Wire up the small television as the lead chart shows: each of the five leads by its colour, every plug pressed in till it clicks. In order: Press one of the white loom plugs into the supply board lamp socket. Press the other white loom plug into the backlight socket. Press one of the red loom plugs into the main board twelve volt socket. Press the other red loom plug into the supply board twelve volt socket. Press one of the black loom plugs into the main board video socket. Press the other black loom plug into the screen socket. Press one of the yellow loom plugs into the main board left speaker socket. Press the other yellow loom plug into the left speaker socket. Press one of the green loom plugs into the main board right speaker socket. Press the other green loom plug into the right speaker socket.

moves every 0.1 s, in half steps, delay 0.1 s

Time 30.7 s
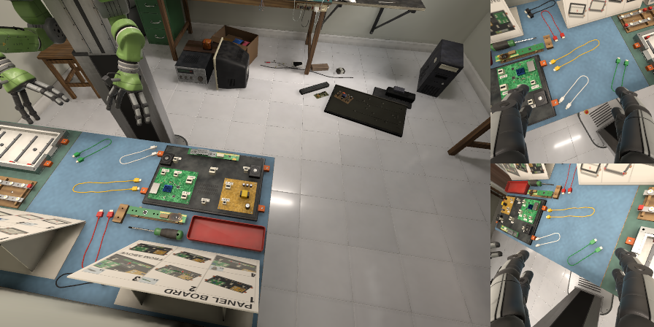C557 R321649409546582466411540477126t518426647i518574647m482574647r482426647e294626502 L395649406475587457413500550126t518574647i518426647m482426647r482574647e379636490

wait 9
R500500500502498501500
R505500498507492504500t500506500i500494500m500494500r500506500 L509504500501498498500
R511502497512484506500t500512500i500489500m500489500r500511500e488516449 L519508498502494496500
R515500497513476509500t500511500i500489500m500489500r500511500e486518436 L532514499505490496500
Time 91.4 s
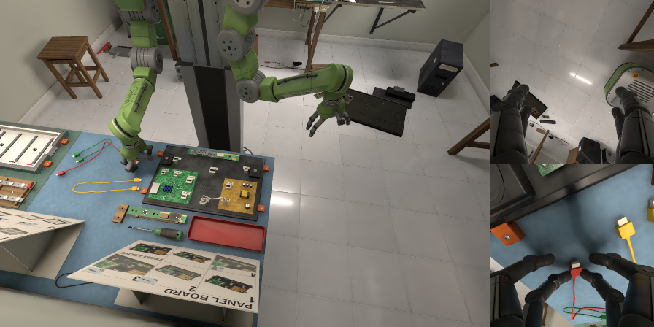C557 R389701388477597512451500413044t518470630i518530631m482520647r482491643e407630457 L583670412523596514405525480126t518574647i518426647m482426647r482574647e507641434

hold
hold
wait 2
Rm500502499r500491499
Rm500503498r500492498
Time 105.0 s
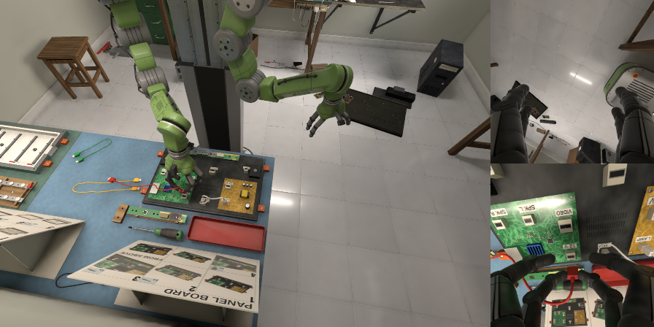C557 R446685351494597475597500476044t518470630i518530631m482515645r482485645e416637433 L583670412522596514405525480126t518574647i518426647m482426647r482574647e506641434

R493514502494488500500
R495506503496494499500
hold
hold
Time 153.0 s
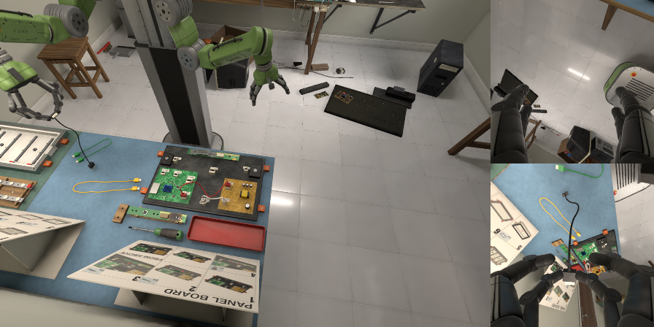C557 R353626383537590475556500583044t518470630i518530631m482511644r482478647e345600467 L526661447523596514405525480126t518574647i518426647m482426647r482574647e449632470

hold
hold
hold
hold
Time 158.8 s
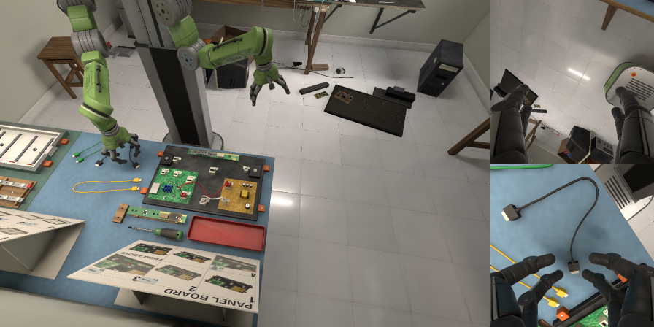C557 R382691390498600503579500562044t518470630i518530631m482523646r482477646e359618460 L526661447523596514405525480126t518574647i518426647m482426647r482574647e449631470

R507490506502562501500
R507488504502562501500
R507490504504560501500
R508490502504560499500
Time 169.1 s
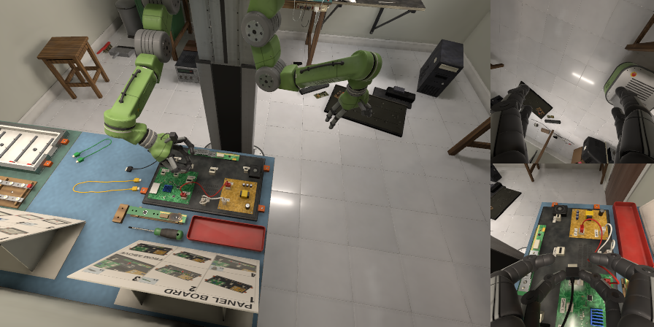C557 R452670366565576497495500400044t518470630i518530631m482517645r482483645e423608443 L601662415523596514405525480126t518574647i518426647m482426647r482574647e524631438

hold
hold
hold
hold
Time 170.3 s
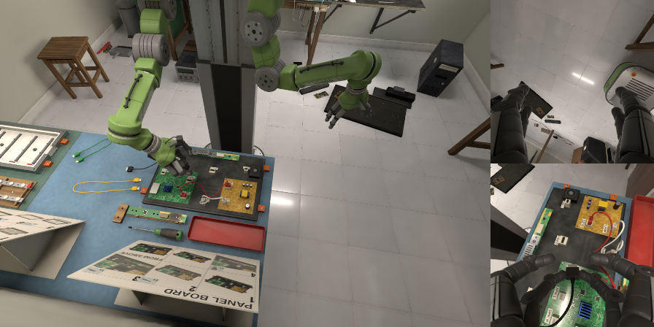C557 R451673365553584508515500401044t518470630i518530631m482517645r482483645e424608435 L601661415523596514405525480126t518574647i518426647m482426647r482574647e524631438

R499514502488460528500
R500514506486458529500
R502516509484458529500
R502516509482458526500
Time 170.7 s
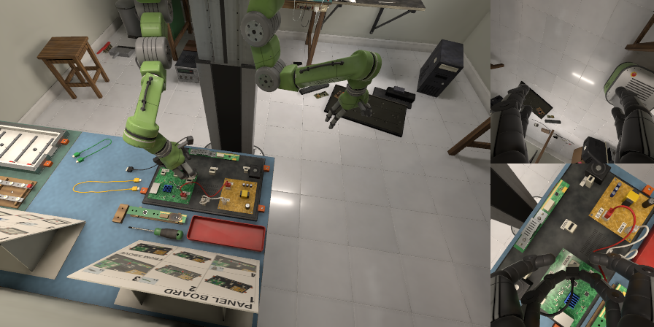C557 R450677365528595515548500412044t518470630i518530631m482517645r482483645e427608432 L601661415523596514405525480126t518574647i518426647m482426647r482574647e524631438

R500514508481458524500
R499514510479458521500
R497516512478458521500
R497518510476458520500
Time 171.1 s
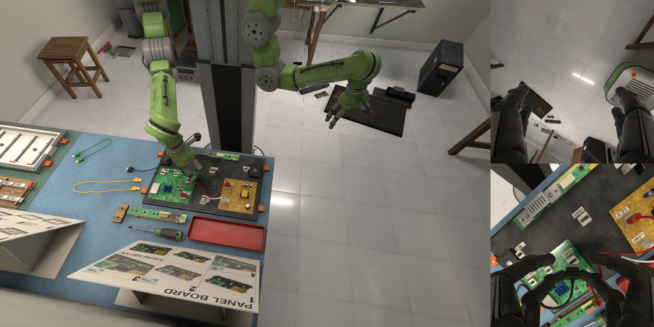C557 R449681366507600506572500431044t518470630i518530631m482517645r482483645e429612437 L601661415523596514405525480126t518574647i518426647m482426647r482574647e524631438

R495516509474460518500
R495516509473460515500
R493518510472458511500
R493516509473460509500
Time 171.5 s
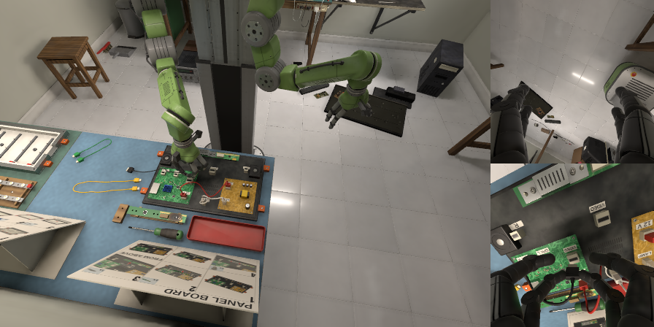C557 R448684367494599488590500456044t518470630i518530631m482517645r482483645e427616447 L601661415523596514405525480126t518574647i518426647m482426647r482574647e524631438

R494514507475466507500
R495512505480474505500
R495508503487482503500
R497506503491488502500
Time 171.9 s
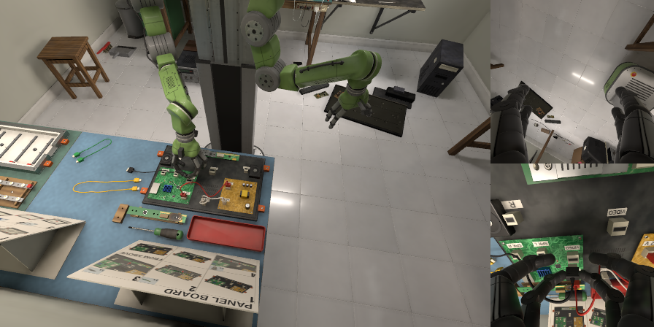C557 R447687368494595470598500480044t518470630i518530631m482517645r482483645e424619458 L601661415523596514405525480126t518574647i518426647m482426647r482574647e524631438

R498502501494494500500
hold
hold
hold
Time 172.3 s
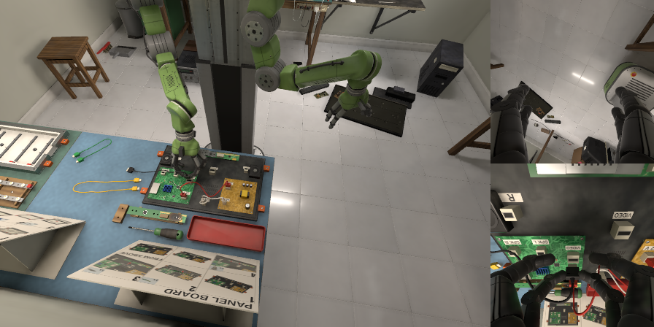C557 R447688368495594465599500486044t518470630i518530631m482517645r482483645e423620461 L601661415523596514405525480126t518574647i518426647m482426647r482574647e524631438

R500502500502502501500
R500504500504502499500
R502508501506500500500
R500510500506500500500
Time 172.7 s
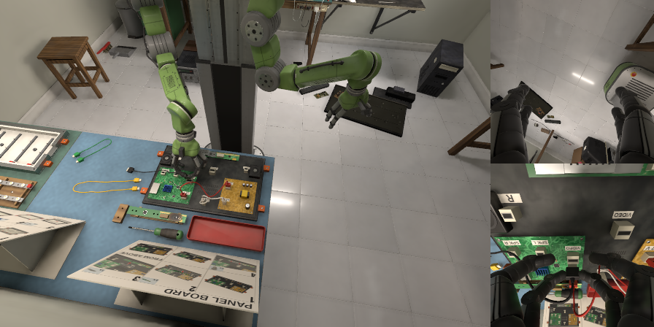C557 R447689368495594466599500485044t518470630i518530631m482517645r482483645e423620460 L601661415523596514405525480126t518574647i518426647m482426647r482574647e524631438

R500510500504502499500
R500510500
R499512502
R497510503
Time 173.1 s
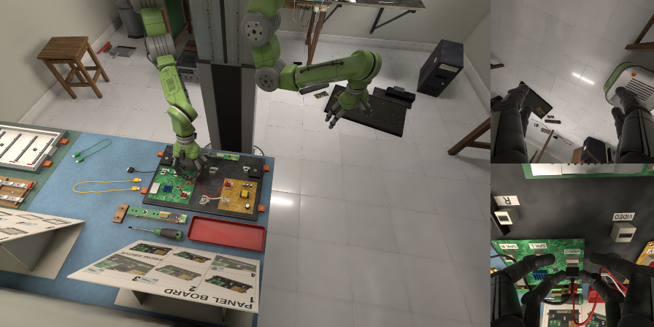C557 R447691368495595470599500484044t518470630i518530631m482517645r482483645e424620458 L601661415523596514405525480126t518574647i518426647m482426647r482574647e524631438

R497510503
R497510503
hold
hold
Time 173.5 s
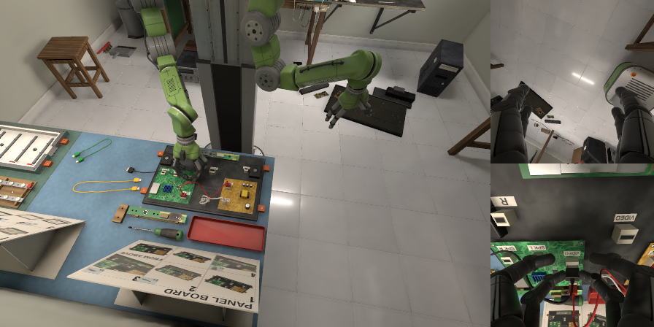C557 R447692368495595469599500484044t518470630i518530631m482516644r482483645e424620458 L601661415523596514405525480126t518574647i518426647m482426647r482574647e524631438

hold
R496512499
R495514496
R496516501
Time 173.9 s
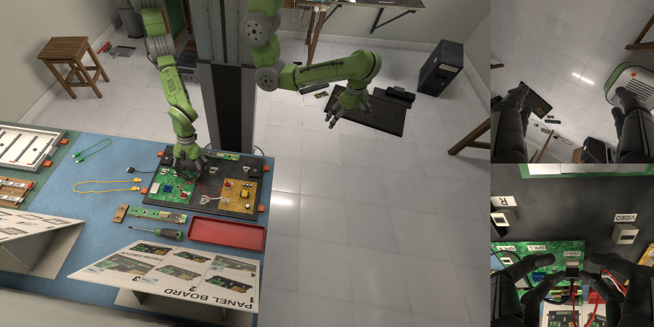C557 R447692367495595469599500484044t518470630i518530631m482516644r482483645e424620458 L601661415523596514405525480126t518574647i518426647m482426647r482574647e524631438

R496516507
R497516510
hold
hold
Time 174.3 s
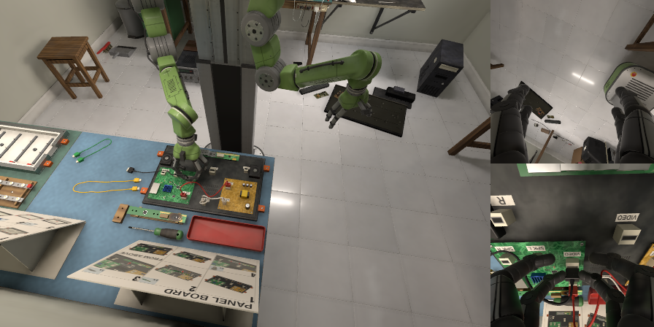C557 R447693367495595468599500484044t518470630i518530631m482516644r482483644e424621458 L601661415523596514405525480126t518574647i518426647m482426647r482574647e524631438

R495514503
hold
hold
hold
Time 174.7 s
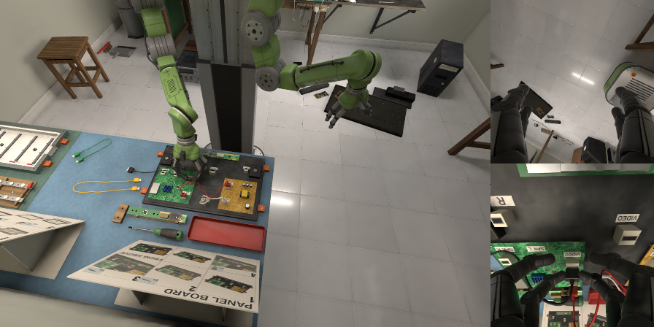C557 R447693367495595468599500484044t518470630i518530631m482516644r482483644e424621458 L601661415523596514405525480126t518574647i518426647m482426647r482574647e524631438

R496516501
R496516499
R496516501
R497512503
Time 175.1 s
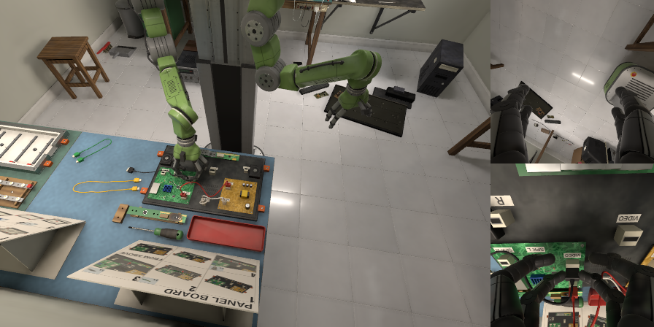C557 R447694367495595468599500484044t518470630i518530631m482516644r482483644e424621458 L601661415523596514405525480126t518574647i518426647m482426647r482574647e524631438

R496512505
R496514507
hold
R496512501
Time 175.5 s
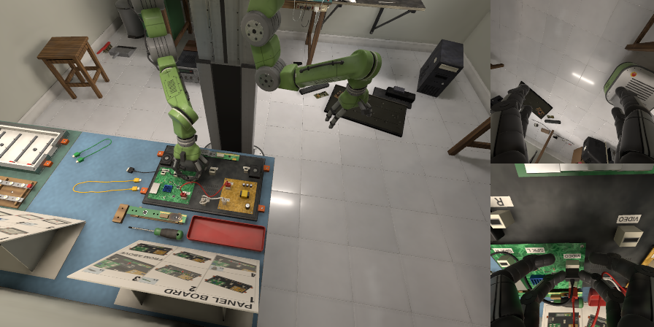C557 R447694368495595468599500484044t518470630i518530631m482516644r482483644e424621458 L601661415523596514405525480126t518574647i518426647m482426647r482574647e524631438

hold
hold
hold
Rm500502499r500497499
Rm500510499r500489500
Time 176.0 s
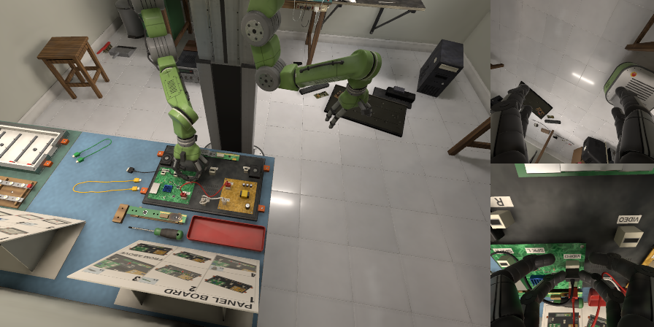C557 R447694368495595468599500484044t518470630i518530631m482516644r482483644e424621458 L601661415523596514405525480126t518574647i518426647m482426647r482574647e524631438

Rm500509498r500489499
Rm500510498r500490500
Rm500504501r500499501
Rm500498503r500503502
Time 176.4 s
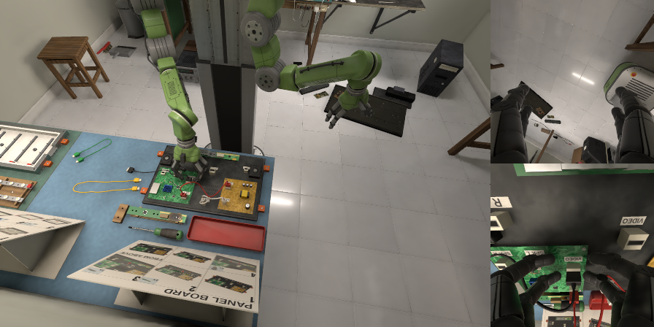C557 R447696367495595470599500484044t518470630i518530631m482524642r482474643e424621458 L601661415523596514405525480126t518574647i518426647m482426647r482574647e524631438

Rm500494503r500505503
R499500502m500496503
Rm500498502
hold
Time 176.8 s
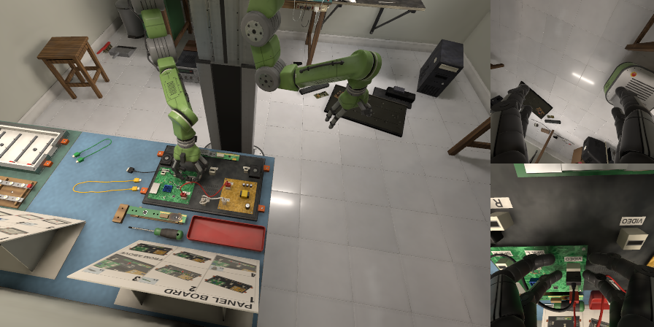C557 R447695368495595470599500484044t518470630i518530631m482524645r482476646e424621458 L601661415523596514405525480126t518574647i518426647m482426647r482574647e524631438

hold
R499494504
R500488506
R501478513502496499500
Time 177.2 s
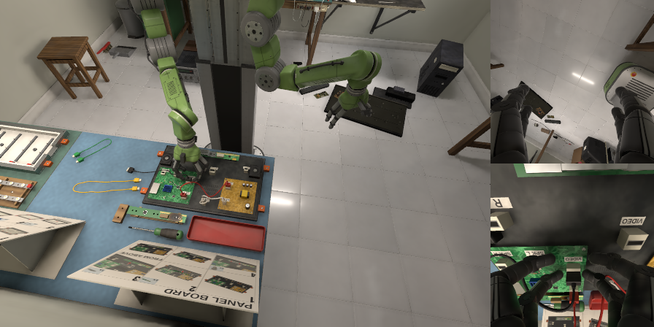C557 R447695368495595470599500484044t518470631i518530631m482523646r482477646e424621458 L601661415523596514405525480126t518574647i518426647m482426647r482574647e524631438

R500466516506494500500
R499450518513488499500
R498438520519482499500
R496430522527476499500
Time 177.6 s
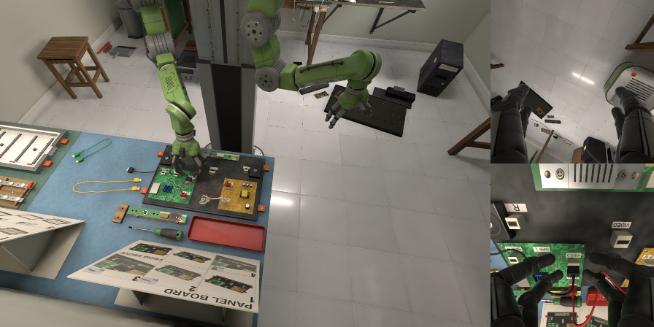C557 R447688371497596474599500489044t518470630i518530631m482523646r482477646e423619459 L601661415523596514405525480126t518574647i518426647m482426647r482574647e524631438

R494428521534470499500
R483434516539466503500
R470444510540464505500
R453460505540464507500
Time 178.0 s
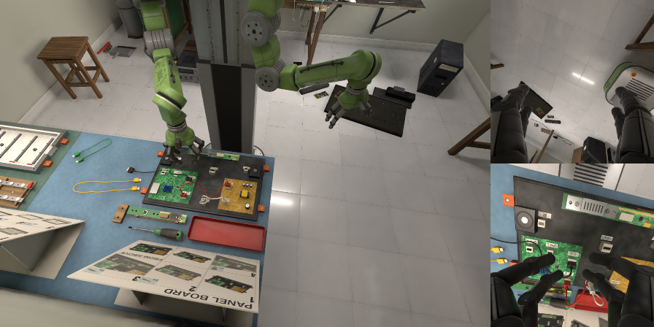C557 R446674376500600495600501510044t518470630i518530631m482523646r482477646e425613453 L601661415523596514405525480126t518574647i518426647m482426647r482574647e524631438

R439474503539464509500
R425490500538462513500
R416500495537462515500
R412506496537464517500
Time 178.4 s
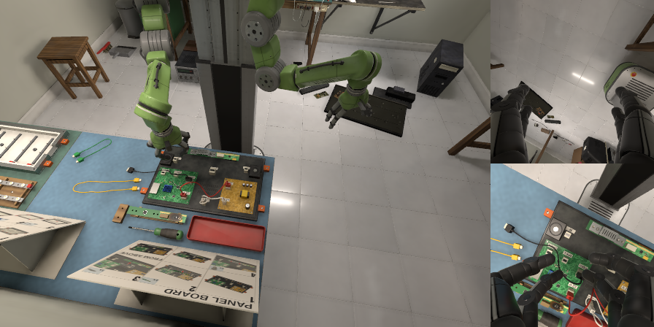C557 R434668377492597521593500536044t518470630i518530631m482523646r482477646e427608440 L601661415523596514405525480126t518574647i518426647m482426647r482574647e524631438

R412506496536464520500e500482440
R418512496533462524500e503486447
R426514496530462525500e505494454
R436522499528462527500e508508463
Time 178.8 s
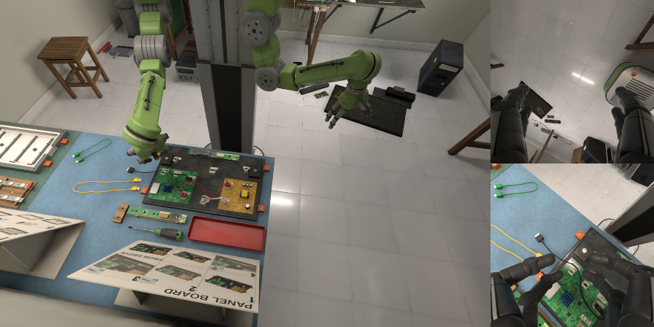C557 R415670376471587540581499559044t518470630i518530631m482523646r482477646e427604427 L601661415523596514405525480126t518574647i518426647m482426647r482574647e524631439

R447528497525462528500
R457536498524462532500
R465540498522462533500
R469546500520462533500
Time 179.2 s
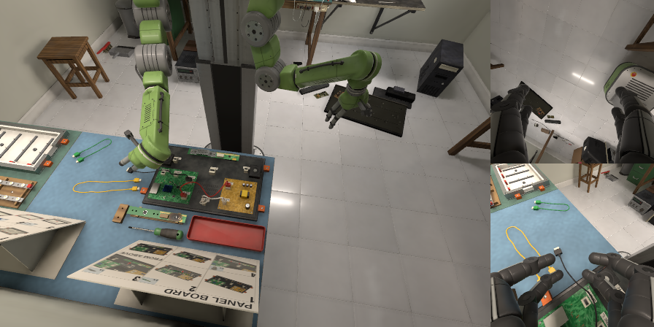C557 R403675376444570545562499578044t518470630i518530631m482523646r482477646e429609420 L601661415523596514405525480126t518574647i518426647m482426647r482574647e524631439

R471544498516464532500
R477538500513468529500
R483532501508472523500
R487522503504480516500
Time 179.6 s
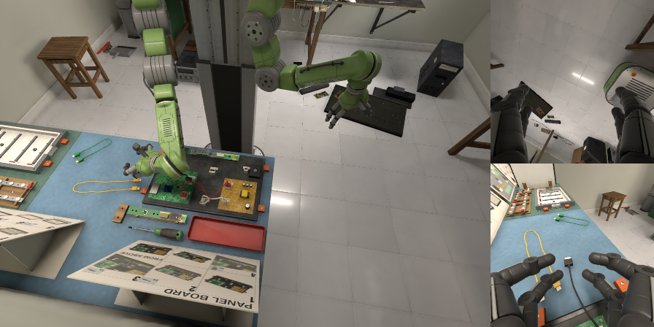C557 R396683375421549537542499591044t518470630i518530631m482523646r482477646e432616418 L601661415523596514405525480126t518574647i518426647m482426647r482574647e524631439

R491514504504488509500
R496506501501494504500
hold
hold
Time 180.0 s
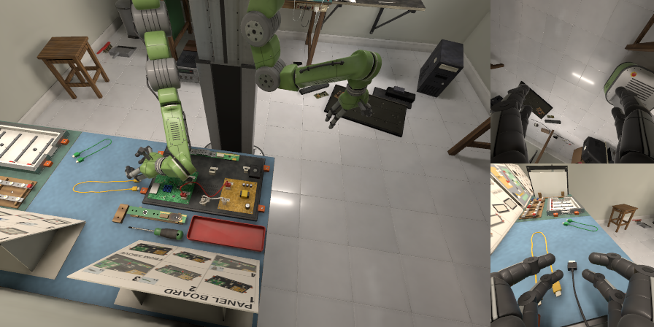C557 R394686375414541530533499594044t518470630i518530631m482523646r482477646e434618418 L601661415523596514405525480126t518574647i518426647m482426647r482574647e524631439

hold
R493504504
R486512506499498498500
R474522511498496493500
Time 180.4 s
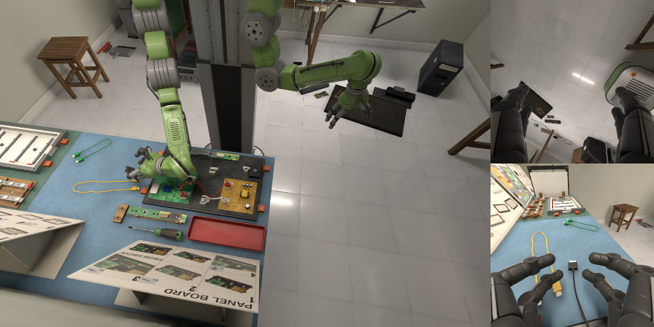C557 R394687375414541530533500595044t518470630i518530631m482523646r482477646e433619419 L601661415523596514405525480126t518574647i518426647m482426647r482574647e524631439

R467528515496496491500
R465532515496496491500
R465534513496496493500
R472530511
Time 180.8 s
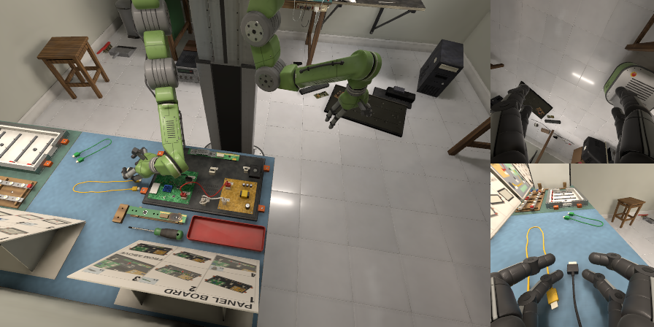C557 R387694377416546527530500595044t518470630i518530631m482523646r482477646e430621423 L601661415523596514405525480126t518574647i518426647m482426647r482574647e524631438

R481522509499498498500
R488512505
R495508505
hold
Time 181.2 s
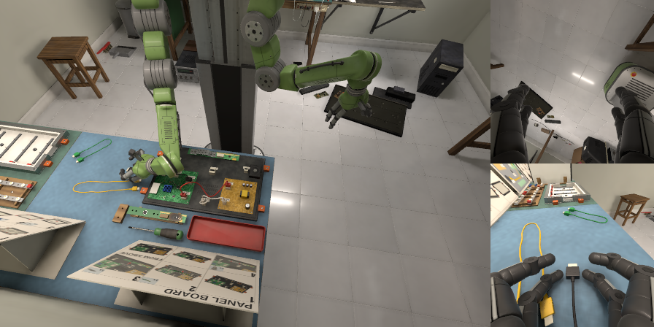C557 R383698378416548526529500596044t518470630i518530631m482523646r482477646e429622424 L601661415523596514405525480126t518574647i518426647m482426647r482574647e524631438

hold
hold
Rm500488499r500513498
R498500501m500481493r500519493
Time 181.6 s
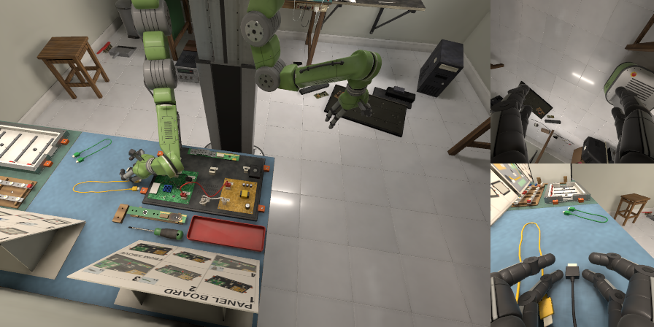C557 R383698379416548525529500596044t518470630i518530631m482523646r482478646e429622425 L601661415523596514405525480126t518574647i518426647m482426647r482574647e524631439

Rm500481493r500519493
Rm500481492r500518492
Rr500518492
hold
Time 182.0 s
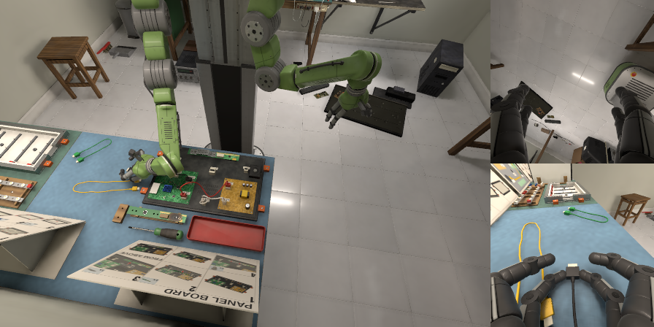C557 R383698378416548525529500596044t518470630i518530631m482517645r482483645e428622424 L601661415523596514405525480126t518574647i518426647m482426647r482574647e524631438

hold
hold
hold
R499492502499504496500
R499484502498508493500
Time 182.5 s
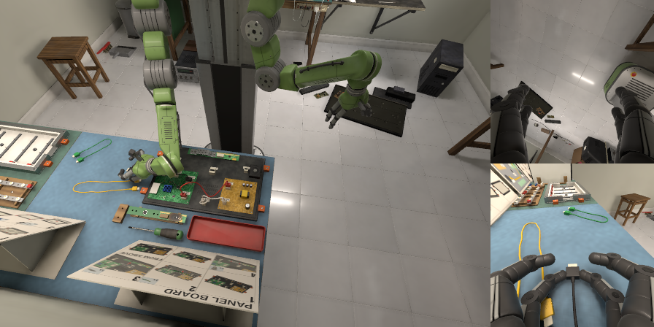C557 R383698378416548525529500596044t518470630i518530631m482517645r482484645e428622424 L601661415523596514405525480126t518574647i518426647m482426647r482574647e524631438

R501472502496512486500
R504458501493518481500
R516440500489526474500
R529428500485534471500
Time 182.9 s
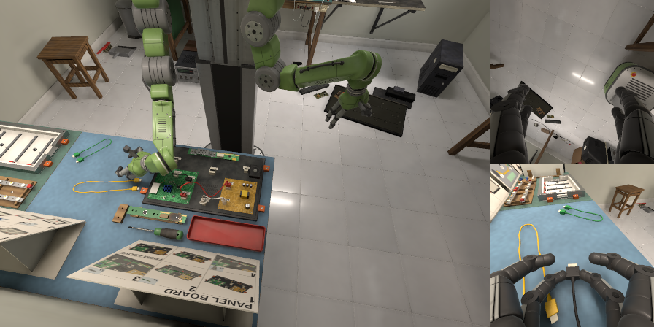C557 R384693379423557530537500593044t518470630i518530631m482517645r482484645e427621427 L601661415523596514405525480126t518574647i518426647m482426647r482574647e524631438

R546420500484536468500
R561416498482538468500
R575420498480538469500
R585432499479538471500
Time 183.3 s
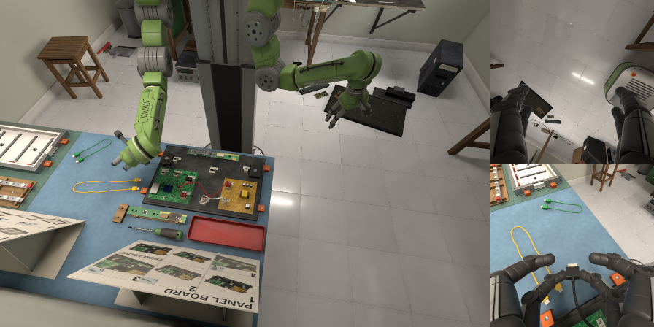C557 R394677378447576537558501581044t518470630i518530631m482517645r482484645e425613430 L601661415523596514405525480126t518574647i518426647m482426647r482574647e524631438

R598446499477538473500
R606454499474540474500
R612464500472540475500e506474529
R614474501472538475500e506496537
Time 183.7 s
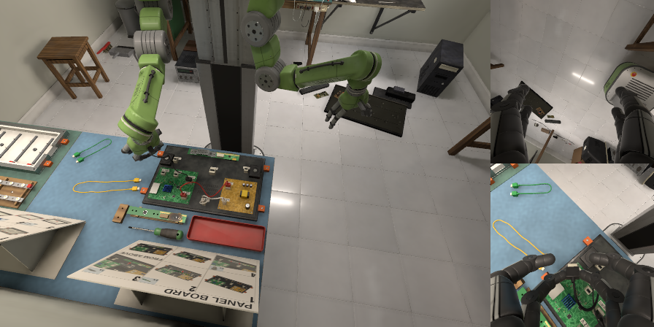C557 R415665377473591532578501563044t518470630i518530631m482517645r482484645e426602434 L601661415523596514405525480126t518574647i518426647m482426647r482574647e524631438

R615490503469538477500e505516543 Le500500500
R612506507468538481500
R609526512465538484500
R604540513465538486500
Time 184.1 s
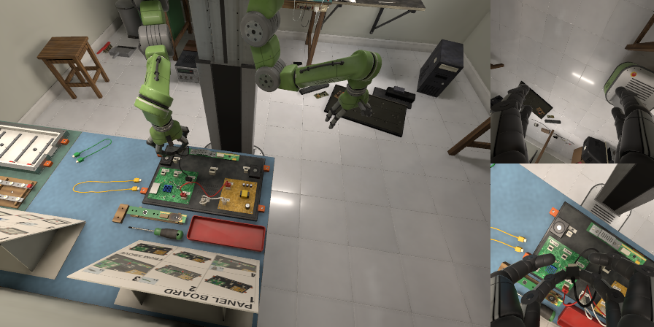C557 R440663377493599514592501540044t518470630i518530631m482517645r482484645e427604443 L601661415523596514405525480126t518574647i518426647m482426647r482574647e524631438

R595556516464536488500
R587566516462536489500
R569570513461536491500
R553566511462536494500
